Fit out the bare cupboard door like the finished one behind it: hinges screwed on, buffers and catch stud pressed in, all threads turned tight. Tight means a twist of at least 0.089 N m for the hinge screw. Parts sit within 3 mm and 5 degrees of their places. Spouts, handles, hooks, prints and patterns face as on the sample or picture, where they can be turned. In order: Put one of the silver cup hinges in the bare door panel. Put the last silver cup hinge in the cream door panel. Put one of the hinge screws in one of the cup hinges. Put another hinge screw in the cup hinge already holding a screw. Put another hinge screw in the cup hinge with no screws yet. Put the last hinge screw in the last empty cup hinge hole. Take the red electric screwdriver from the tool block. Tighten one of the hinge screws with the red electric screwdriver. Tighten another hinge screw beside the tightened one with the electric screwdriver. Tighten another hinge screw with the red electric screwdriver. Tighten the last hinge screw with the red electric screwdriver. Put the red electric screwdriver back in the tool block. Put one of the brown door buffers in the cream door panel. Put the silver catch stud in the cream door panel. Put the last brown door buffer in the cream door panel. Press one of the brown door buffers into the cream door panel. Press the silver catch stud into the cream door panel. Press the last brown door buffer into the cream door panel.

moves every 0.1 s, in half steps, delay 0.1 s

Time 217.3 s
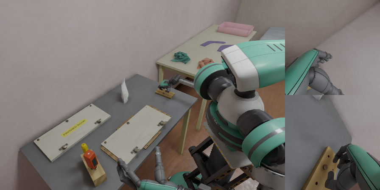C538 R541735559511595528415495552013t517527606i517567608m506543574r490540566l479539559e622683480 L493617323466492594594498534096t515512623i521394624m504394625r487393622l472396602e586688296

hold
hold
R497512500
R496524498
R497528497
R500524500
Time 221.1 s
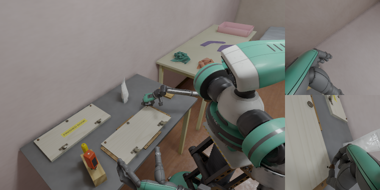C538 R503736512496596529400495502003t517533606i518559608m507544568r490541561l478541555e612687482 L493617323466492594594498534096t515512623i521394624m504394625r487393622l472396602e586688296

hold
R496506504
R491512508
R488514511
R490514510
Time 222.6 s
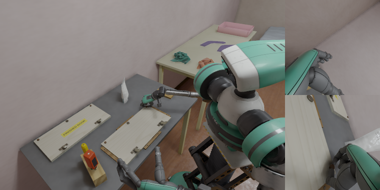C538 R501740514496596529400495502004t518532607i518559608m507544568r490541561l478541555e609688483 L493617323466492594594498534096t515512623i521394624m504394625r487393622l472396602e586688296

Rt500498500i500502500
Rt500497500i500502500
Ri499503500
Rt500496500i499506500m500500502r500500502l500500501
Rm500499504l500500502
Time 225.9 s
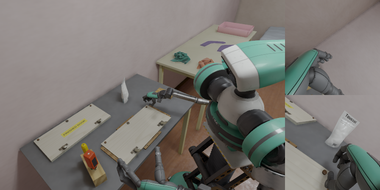C538 R503730512468594509420468551013t518527607i517567608m507543574r490540566l478539560e617693465 L493617323466492594594498534096t515512623i521394624m504394625r487393622l472396602e586688296

Rt543533495i500544509m497529545r499509535l500500514
Rt544550482i508566491m497581544r494551554l492523541
Rt523557470i507552484m499602515r493596531l483564537
Rt496549468i508527485m501578487r494595497l481578513
Rt486530480i505509492r497558477l488558489
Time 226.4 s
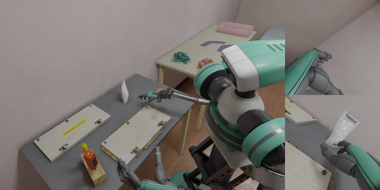C538 R503730512468594509420468551032t569591582i523637603m504639614r483625614l463594604e617693465 L493617323466492594594498534096t515512623i521394624m504394625r487393622l472396602e586688296

Rt492510492i502500500m500508494l498518491
Rt497494506i495479517m499481511r500498501l500504497
Rt495478513i491446528m499433515r502451521l501484508
Rt484465513i492421521m501403483r506408502l510444506
Rt472456503i497431507m503421457r507409464l516426479
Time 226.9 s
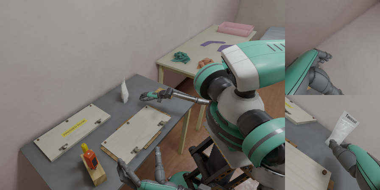C538 R503730512468594509420468551000t552584587i517590628m504581622r485594620l464594602e617693465 L493617323466492594594498534096t515512623i521394624m504394625r487393622l472396602e586688296

Rt471462495i500460497m502463456r505446451l514444462
Rt479475494i501485497r502485467l509478464
Rt489488498i500496499m500498493l504497485
Rt496498497i500498499m500500495r500500494l501499494
R500504500t499499498i500498499r500501495l500501496e504496504
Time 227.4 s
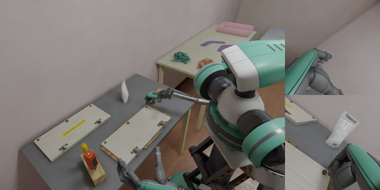C538 R503730512468594509420468551000t523545583i517549625m506543576r490540570l478538563e617693465 L493617323466492594594498534096t515512623i521394624m504394625r487393622l472396602e586688296

R500512500t498499498e505494509
R500518500i500498500e507494510
R500520500e505496509
R500518500501500501500e505496509
R500518500i500501500e504494510
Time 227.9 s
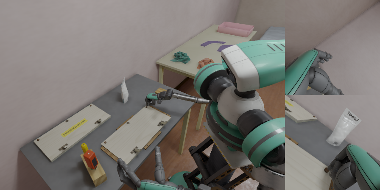C538 R503734512467594509420467551000t521544581i517547624m506544574r490541566l478539560e618692468 L493618323466492594594498534096t515512623i521394624m504394625r487393622l472396602e586688296

R501520499e503494509
R500518500e501496510
R501524499i500501501e500496508
R500532500e498498507
R500538500e497498506
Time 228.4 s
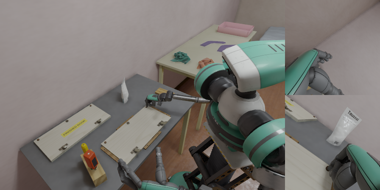C538 R503736512465593511421465550000t521544581i518546624m506544574r490541566l478539560e619690470 L494617323466492594594499534096t515512623i521394624m504394625r487393622l472396602e586688296

R500546500e496500507
R500550500i499503501e496502504
R500548500
hold
Ri499503501
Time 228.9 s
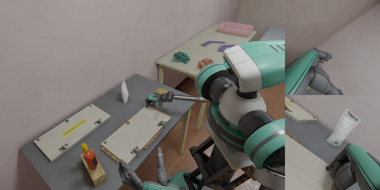C538 R504736512464593511421464550000t521544581i517546624m506544574r490541566l478539560e619690472 L495617322466492594594498534096t515512623i521394624m504394625r487393622l472396602e586688296

hold
R499538501i499504501
R499522501497502494500
R499500501499500499500i499504501
R497476500500498500500i499505501
R485460484501490501500
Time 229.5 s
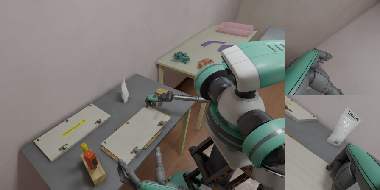C538 R503735512465593511421465550000t521544581i517548624m506544574r490541566l478539560e621689472 L493618323466492594594498534096t515512623i521394624m504394625r487393622l472396602e586688296

R467456460501482501500i500503501
R449468438500476500500i500502501
R435482426499474499500i500501500
R430492420497474497500i500499500
R430498420499474499500
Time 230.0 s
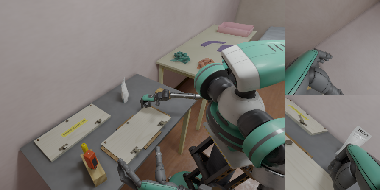C538 R490728496464593504412465533000t521544581i517548625m506544574r490541566l478539560e613688480 L493617323466492594594498534096t515512623i521394624m504394625r487393622l472396602e586688296

R431502419500474497500
R431504419499474499500
R433510423499474499500
R437516428499474499500
R451522442499478499500
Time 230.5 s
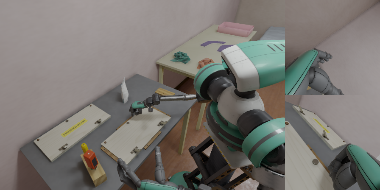C538 R473730475466594495406467512000t521544581i517548624m506544574r490541566l478539560e596690485 L493617323466492594594498534096t515512623i521394624m504394625r487393622l472396602e586688296

R471528467499484499500
R489530486500490500500
R499524496
R501520499
R500518500
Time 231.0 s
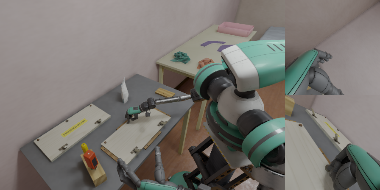C538 R469736471467594492406467504000t521544581i517547624m506544574r490541566l478539560e590690487 L494617323466492594594498534096t515512623i521394624m504394625r487393622l472396602e586688296

R500524500
R500532500
R503540500
R503546500
R503550500i499503501
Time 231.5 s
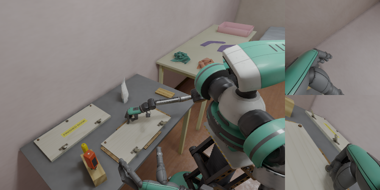C538 R468737471464593492407464504000t521544581i518545624m506544574r490541566l478539560e590690486 L495617323466492594594499534096t515512623i521394624m504394625r487393622l472396602e586688296

hold
Ri499505502
hold
R503548500i499506502
R503538500499500493500i499505502
R501522501500500494500
R499502501500500497500i499506502
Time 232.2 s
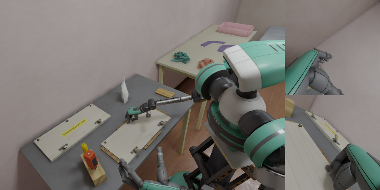C538 R469737471464593492407464504000t521544581i517547624m506544574r490541566l478539560e591690486 L495617323466492594594499534096t515512623i521394624m504394625r487393622l472396602e586688296

R496478498500500500500
R483460485500496503500i499504501
R467454460501492501500i500499500
R451466436500488500500i501497499
R437480425500488497500
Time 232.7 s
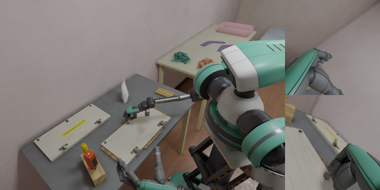C538 R464730465464593491407464500000t521544581i517551625m506544574r490541566l478539560e584690486 L494617323466492594594498534096t515512623i521394624m504394625r487393622l472396602e586688296

R430490420500488497500i500498499
R430496418500486497500
R431500416499486499500i500499500
R433504418499486499500i500497499
R436508420500488500500i500498500
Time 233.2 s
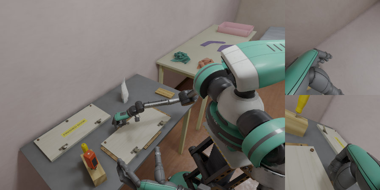C538 R446728444468594487407466489000t521544581i517548625m506544574r490541566l478539560e563691477 L493617323466492594594498534096t515512623i521394624m504394625r487393622l472396602e586688296

R438514423500488500500i500501500
R451522439499490499500i500502501
R470528462499492499500
R488532484i500502501
R497526494500498500500
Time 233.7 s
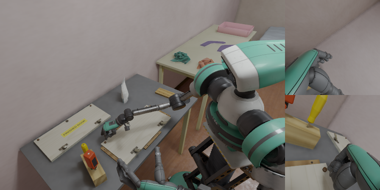C538 R434734429470594484407468480000t521544581i518547624m506544574r490541566l478539560e550689467 L493618323466492594594498534096t515512623i521394624m504394625r487393622l472396602e586688296

R501520499
R500518500
R501524501
R503530500i499501500
R503538500
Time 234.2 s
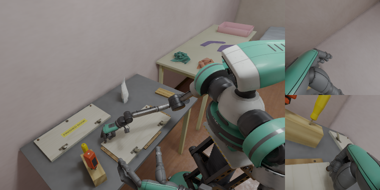C538 R433736428469594483408466480000t521544581i518547624m506544574r490541566l478539560e550689467 L494617323466492594594498534096t515512623i521394624m504394625r487393622l472396602e586688296

R503546500
R504550502i500499500
Ri499500500
Ri499500500
R504548502i499503501
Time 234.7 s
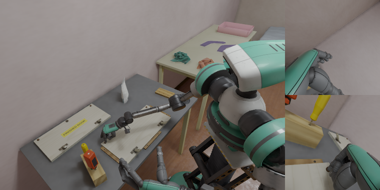C538 R433737428467593483409464480000t521544581i518546624m506544574r490541566l478539560e549689466 L495617323466492594594499534096t515512623i521394624m504394625r487393622l472396602e586688296

hold
R504538502503500494500
R504524502502500496500
R500504500500500497500i499504501
R499482499
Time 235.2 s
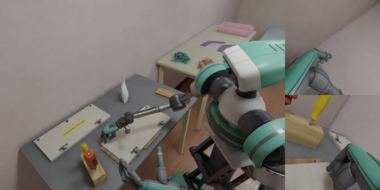C538 R434736428468593483409464480000t521544581i517547624m506544574r490541566l478539560e550690467 L494617323466492594594498534096t515512623i521394624m504394625r487393622l472396602e586688296

R504454499499500501500
R516428502
R531418504i500502501
R542412504
R547414505i500501500
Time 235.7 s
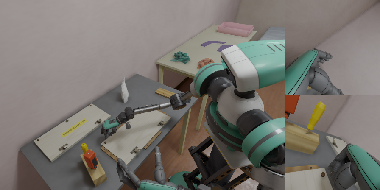C538 R437722428467593482409464481000t521544581i517548625m506544574r490541566l478539560e555690472 L494617323466492594594498534096t515512623i521394624m504394625r487393622l472396602e586688296

R547420505
R541436502
R532454502
R520472501
R508488500
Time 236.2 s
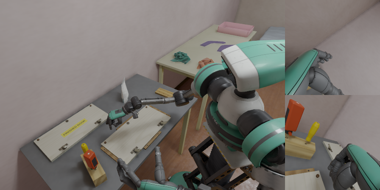C538 R448705429467593482409464481000t521544581i517548624m506544574r490541566l478539560e560689478 L493617323466492594594498534096t515512623i521394624m504394625r487393622l472396602e586688296

hold
hold
hold
Rt500501502i500503501m500500501
Rt499498517i499517504m500500511r500498505l500499501
Rt497481538i500536504m499509532r499501525l501497514
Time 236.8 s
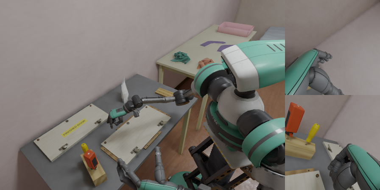C538 R448704429467593482409464480000t521544582i517550625m506544575r490541566l478539560e560689478 L493617323466492594594498534096t515512623i521394624m504394625r487393622l472396602e586688296

Rt496458541i502546501m498538547r498527550l499510538
Rt496448525i505540496m498560538r498556549l495544546
Ri504524495m499553518r499559529l493565527
Rt499481498m500526502r499542506l496551506
Rt499493498m500510499r500519498l499527494
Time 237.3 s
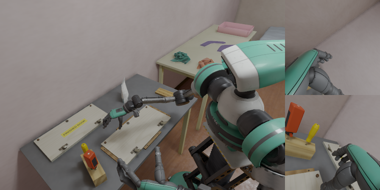C538 R448704429467593482409464480093t516493624i521600626m504601626r488594624l472588608e560689478 L493617323466492594594498534096t515512623i521394624m504394625r487393622l472396602e586688296

Rr500509498l500509496
Rl500505497
Rt500499500
hold
hold
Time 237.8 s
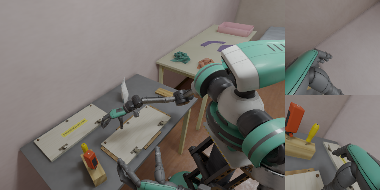C538 R448704429467593482409464480096t515488623i521601626m504607625r488607621l473602604e560689478 L493617323466492594594498534096t515512623i521394624m504394625r487393622l472396602e586688296

hold
hold
hold
hold
hold
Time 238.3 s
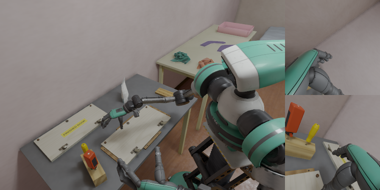C538 R448704429467593482409464480096t515488623i521601626m504607625r488607621l473602604e560689478 L493617323466492594594498534096t515512623i521394624m504394625r487393622l472396602e586688296

hold
hold
hold
hold
hold
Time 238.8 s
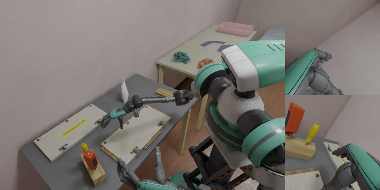C538 R448704429467593482409464480096t515488623i521601626m504607625r488607621l473602604e560689478 L493617323466492594594498534096t515512623i521394624m504394625r487393622l472396602e586688296

done
